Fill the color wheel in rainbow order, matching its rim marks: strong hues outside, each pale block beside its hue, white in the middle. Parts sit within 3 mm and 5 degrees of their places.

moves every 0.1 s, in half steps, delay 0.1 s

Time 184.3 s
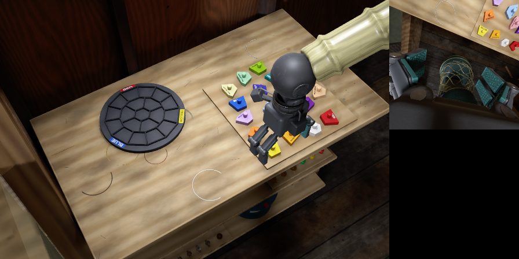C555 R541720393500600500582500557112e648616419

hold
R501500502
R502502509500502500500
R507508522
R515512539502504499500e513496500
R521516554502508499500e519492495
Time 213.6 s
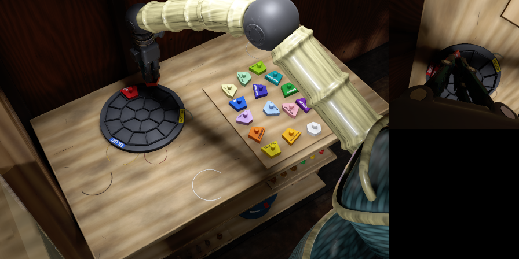C555 R450774499501600500555499416010e531664428

R478504495501516502500
R492502498500506500500
hold
hold
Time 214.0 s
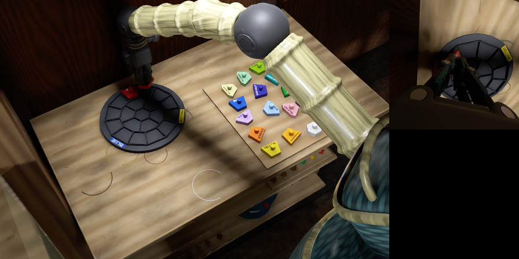C555 R447775498500600500549500413010e529666427

hold
hold
R500500500
hold
hold
R500500500
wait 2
R499520498500496500500
R498542497500492500500
R498546497
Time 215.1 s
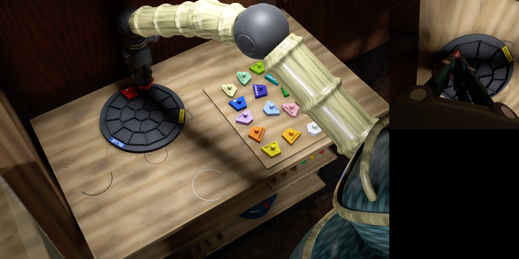C555 R447778498501600500550499414010e528669428

R499534498501498502500
R501520497
R500514500
hold
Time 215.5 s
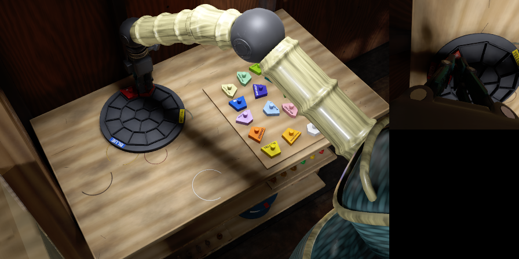C555 R447785498500600500552500415010e527671429

hold
hold
R500500500500500500512
hold
hold
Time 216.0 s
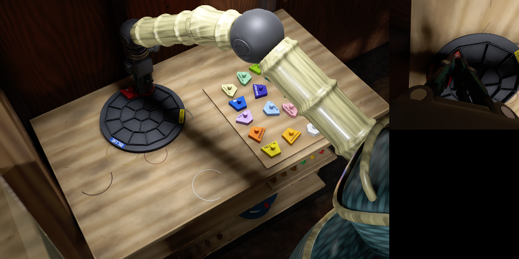C555 R447786498500600500552500415014e527671429

hold
R499480498
R499450498
R518440491500498500506
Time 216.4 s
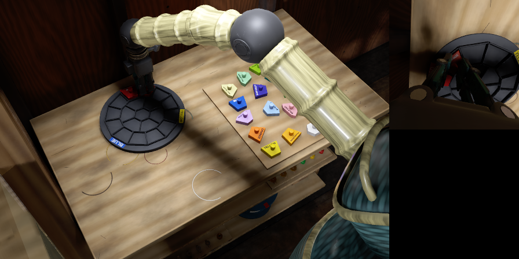C555 R447783498500600500552500415022e528669428

R548458475500496500500
R575478465500494500500e549422487
R587486457499492498500e556422487
R593488455499492498500e557426484
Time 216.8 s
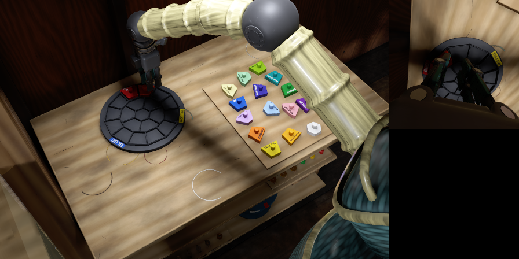C555 R458775492500600500555501416028e537652424

R592492454499494498500
R592494454499494498500
R594496454499492498500
R594496454499492498500
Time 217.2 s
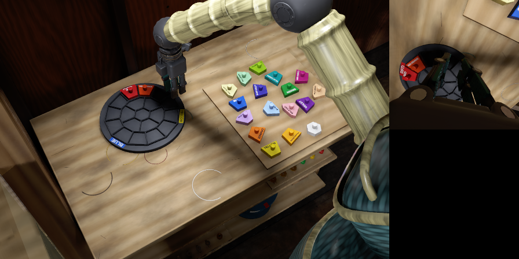C555 R478774482500600501559501420028e549638419

R593496455499492498500e562452488
R591498457499492498500
R593500455499494498500
R592500454500494500500
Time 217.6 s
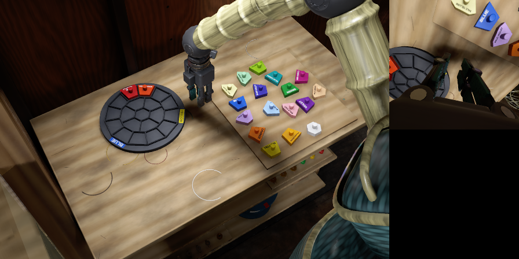C555 R499773472500600500564500423028e562628416

R592502454500492500500
R593504455499492498500
R593506455499492498500e556472490
R586506455499494498500
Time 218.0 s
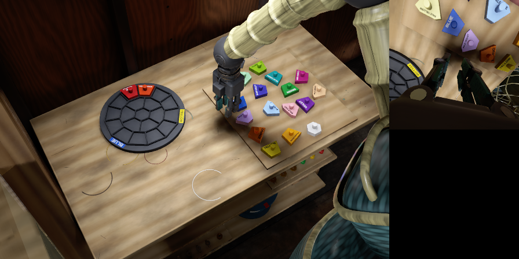C555 R520774462500600501569501427028e575620412

R579508460499494498500
R564510467499494498500
R545510477499494498500
R526508488
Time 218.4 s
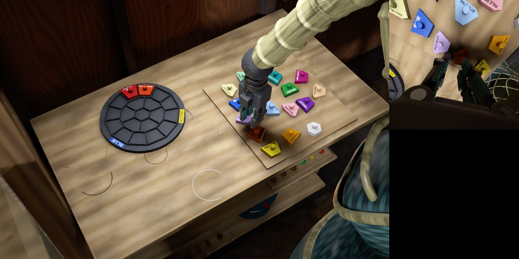C555 R535776454500600500572501431028e582616410

hold
R502500499
hold
hold
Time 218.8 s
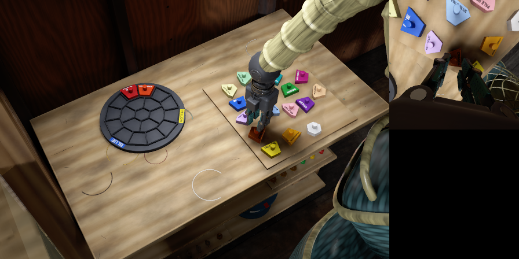C555 R538777453500600500572500431028e582616410

R497522499
R496544498
R496546498
R499534498
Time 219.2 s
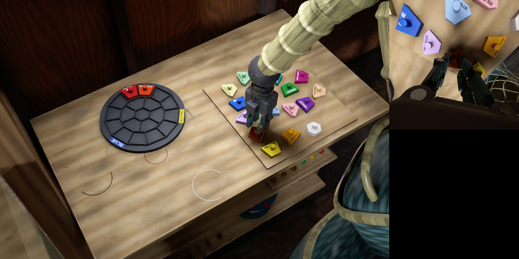C555 R537783453500600500572500431028e577620414

R501522497
R500514500e500510514
R500506500e505504511
Re502502503
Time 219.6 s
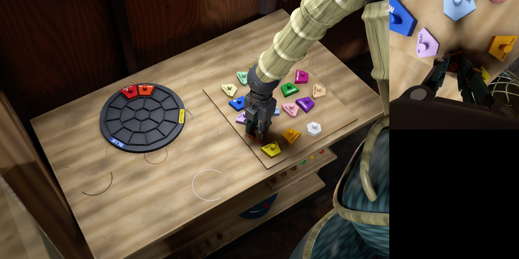C555 R537788453500600500572500431028e576622417

hold
hold
R498466501
R498438497500498500500
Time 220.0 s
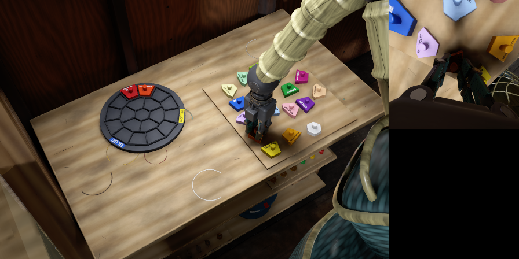C555 R537787453500600500572500431028e577621415

R495444474500486500500
R490470452500476500500
R485486441500470500500
R484488432500470500500
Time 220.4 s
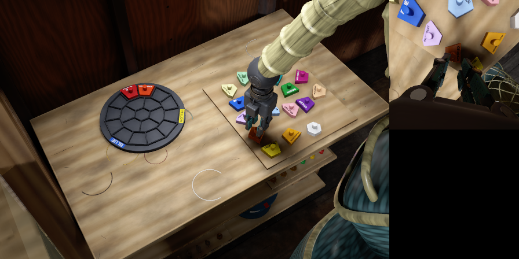C555 R536777446500600500580500441028e582615407

R485492433498470501500
R486500442497472499500
R490506459497476499500
R493506471500482500500
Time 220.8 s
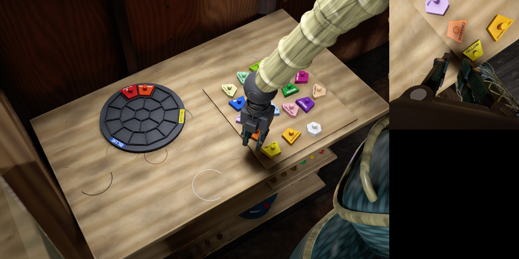C555 R532776432500600500592500460028e581613402

R497504485
hold
hold
hold
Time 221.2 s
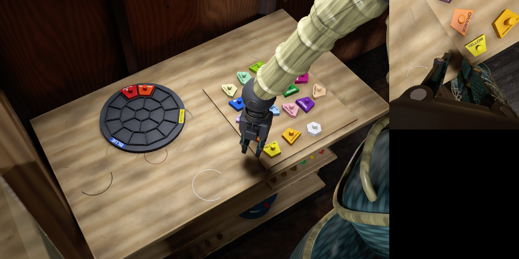C555 R532777430500600500594500465028e580613402

R492526513
R485552524e460536548
R487558523e459538546
R492544513e465528530
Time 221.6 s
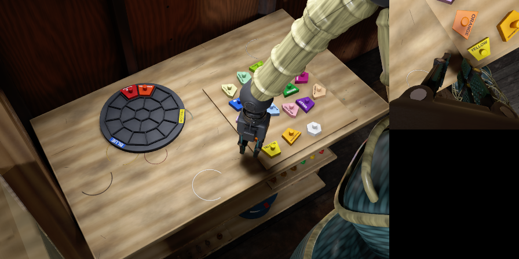C555 R530784433500600500594500465028e573619409

R497526502e474518515
R498516501e484510505
R501508502e494504502
Re498500501
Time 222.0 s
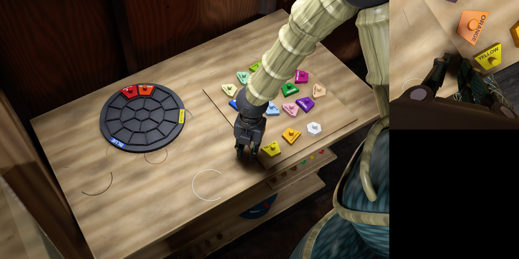C555 R529790434500600500594500465028e570622412

hold
hold
R500468500
R501438504
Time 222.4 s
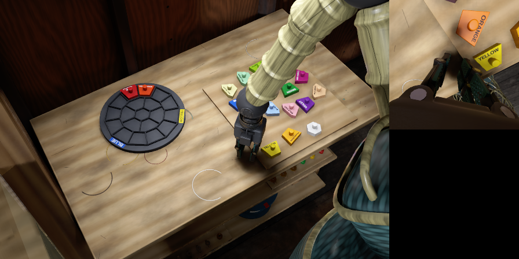C555 R529790434500600500594500465028e572620410

R514440529500508500500
R526464562500516500500
R532486577497520499500
R531494573499520498500
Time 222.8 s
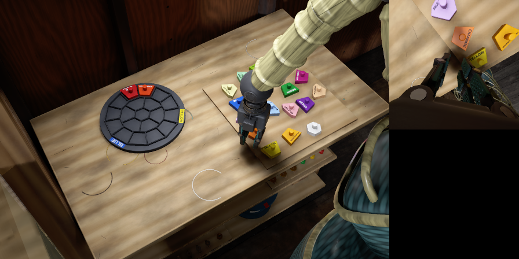C555 R533779444500600500591500458028e583617412

R524500554502516499500
R514504536502512499500
R506504520
hold
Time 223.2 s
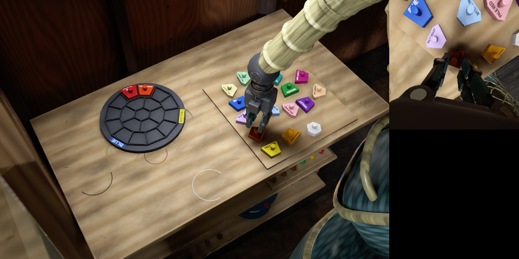C555 R538779454500600499585500448028e585618415

hold
hold
hold
hold
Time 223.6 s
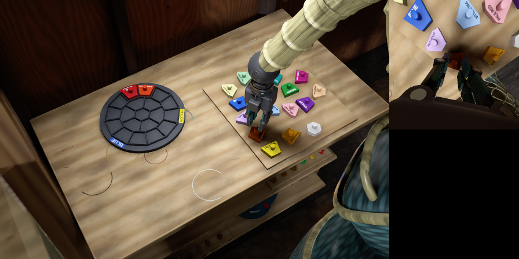C555 R538779455500600500585500448028e585618415

R498518494
R498536489
R499538491
R499528496
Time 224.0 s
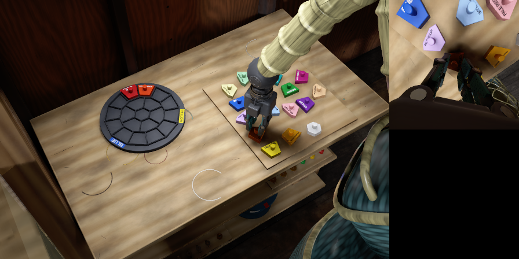C555 R537785453501600500585499448028e580621417

R501518497
R499512498
hold
R500500500
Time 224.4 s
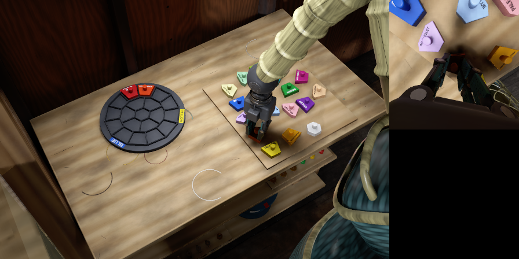C555 R537788453500600500585500448028e578623419

hold
hold
R500500500500500500472
hold
hold
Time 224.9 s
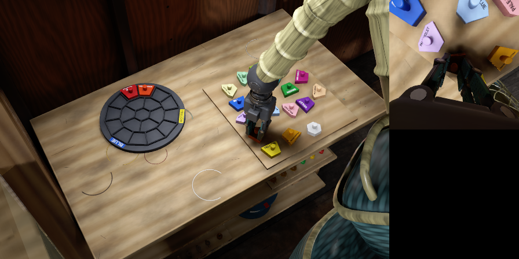C555 R537788453500600500585500448014e578623419

hold
R499492498
R500458500e534478482
R495426503e556464468
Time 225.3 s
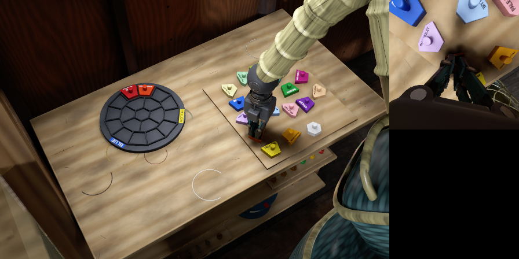C555 R537787453501600500585499448010e581621417

R469432515501490502500
R441456530500476500500
R419476541499464498500
R413484546498456501500
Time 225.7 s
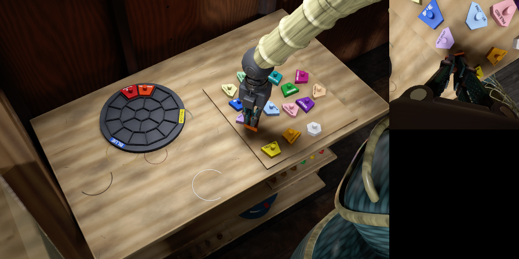C555 R528774457500600500591500459010e585620417

R411488547499454503500
R408492546501454502500e483542554
R408496546501454502500
R410498545501452502500
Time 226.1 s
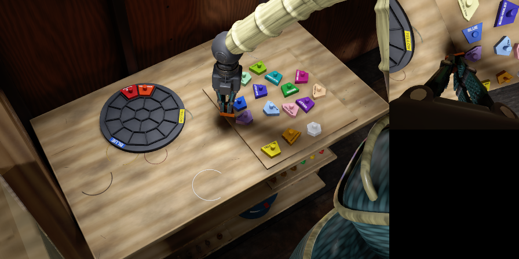C555 R509771468500600500600499493010e581629429

R408500546501452502500
R408500546501452502500
R408502546501452502500e467564548
R409504548501454502500
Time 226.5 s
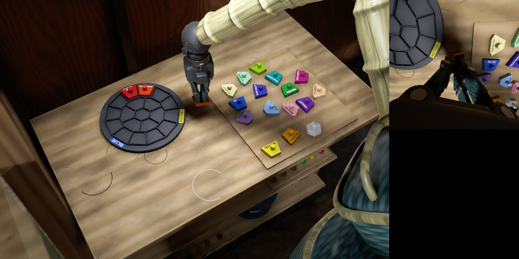C555 R489771478500600500596500529010e573642439

R409508548501454502500
R409510543501454502500
R417512541501458502500
R428512536501464502500e457566526
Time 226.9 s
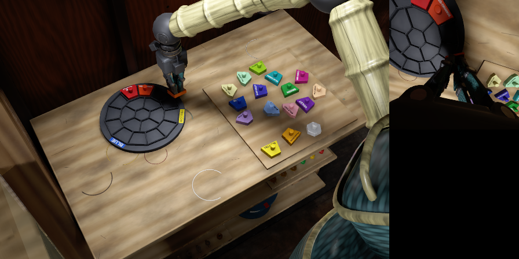C555 R469772488501600500580500560010e562657446

R446512526501472502500
R465512516501482502500
R483506507
R496502501500498500500
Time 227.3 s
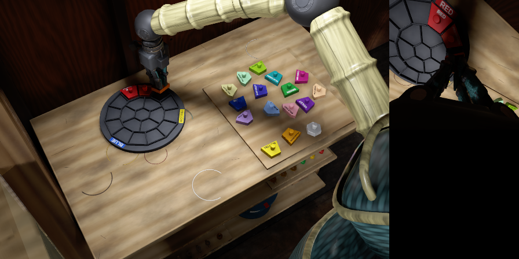C555 R459775494500600500568500574010e557665449

R500500500
hold
R500502500500502500500
R502522499500510500500
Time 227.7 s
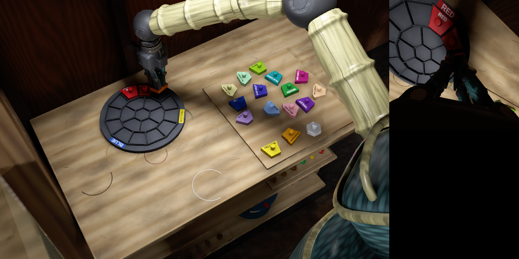C555 R458775494500600500568500574010e557666449

R503542501500518500500
R503546501
R501534502501504502500
R500522500
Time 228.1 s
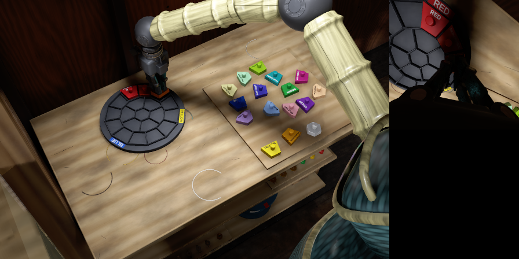C555 R459783494500600500574500568010e554669450

R499514498
R501508497
hold
hold
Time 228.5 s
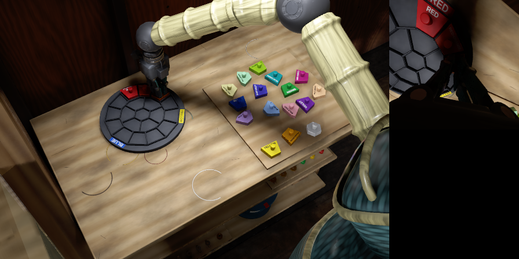C555 R459786494499600500574500567010e554669450

hold
R500500500499500498512
hold
hold
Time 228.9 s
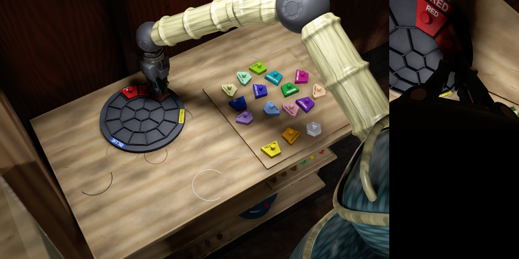C555 R459786494500600499574500567022e554670450

hold
R500482500
R500450500
R517440493501502502506e529458493
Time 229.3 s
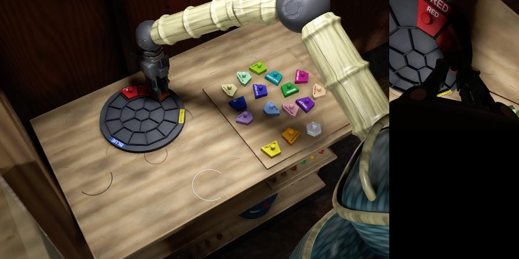C555 R459781494500600499574500567022e555667449

R551458479501506502500e550446496
R579478467500508500500e563440494
R590486462499508498500e568440491
R593490460499510498500e570442490
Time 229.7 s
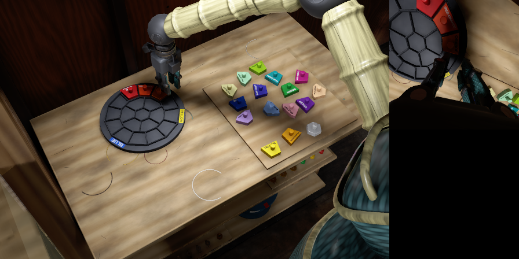C555 R474775488500600500577500564028e568654447

R595492459499510498500e569444485
R598494459499508498500e568448484
R598494459499508498500e567452482
R595496459499508498500e566456480
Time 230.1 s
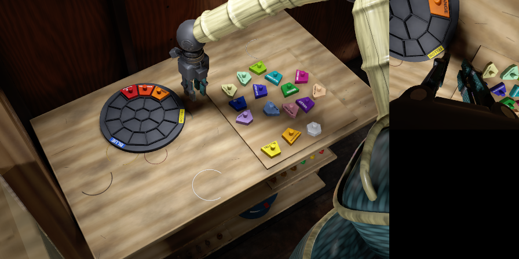C555 R495774479500600500581500558028e583642444

R595498459499510498500e565458479
R596498460499510498500e564460477
R596498460499508498500e563462475
R595498459499508498500e562464474
